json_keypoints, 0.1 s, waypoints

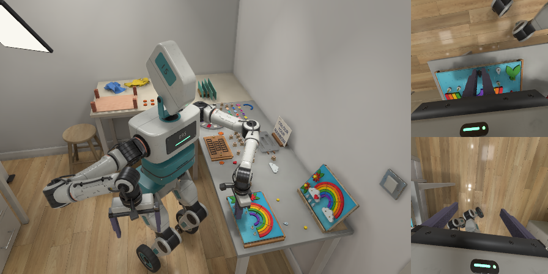R 330 -420 233, 0 0 -100, -64 -77 0, 128. L 494 2 41, 0 0 -100, -79 61 0, 14. Base. Camera 859 -707 1064, -51 63 -59, 77 64 2
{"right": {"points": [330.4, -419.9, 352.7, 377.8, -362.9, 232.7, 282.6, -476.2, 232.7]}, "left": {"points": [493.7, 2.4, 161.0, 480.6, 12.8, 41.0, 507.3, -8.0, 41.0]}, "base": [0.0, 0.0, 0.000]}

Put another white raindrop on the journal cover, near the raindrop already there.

{"right": {"points": [330.6, -420.5, 352.6, 377.5, -363.2, 232.7, 282.9, -477.0, 232.6]}, "left": {"points": [493.6, 2.5, 160.3, 478.1, 14.9, 40.3, 509.4, -9.7, 40.3]}}
